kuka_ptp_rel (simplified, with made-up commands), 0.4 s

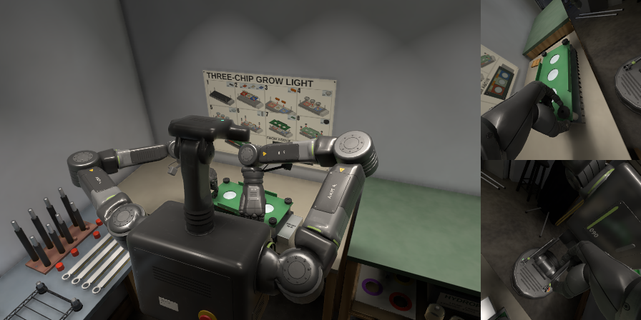R joints 125 14 -106 108 -33 90 63, 284 -40 173, 0 0 -100, -95 -32 0, 20, tips 14 22 124, 15 71 125, 7 43 74, -10 40 66, -21 39 60. L joints 114 67 -110 108 119 -55 -45, 450 236 101, 0 1 -100, -24 97 1, 20, tips 14 -22 125, 15 -70 125, 6 -44 71, -10 -41 62, -22 -39 57. Torso joints 191. Base. Camera -393 -325 896, 76 37 -54, 39 -92 -7

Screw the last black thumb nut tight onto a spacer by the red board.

R: PTP_REL {A1 0.41, A2 0.07, A3 0.28, A4 0.05, A5 0.28, A6 0.21, A7 0.17}
R: GRIP(20.0)
L: PTP_REL {A1 8.30, A2 3.23, A3 -7.76, A4 12.94, A5 -31.94, A6 6.33, A7 55.04}
L: GRIP(19.0)
L: SET_middle({middle_x 0.1, middle_y 0.3, middle_z 1.3})
L: SET_ring({ring_x 0.1, ring_y 1.2, ring_z 1.5})
L: SET_little({little_x 0.3, little_y -0.3, little_z 1.7})
SET_torso({t1 -2.4})
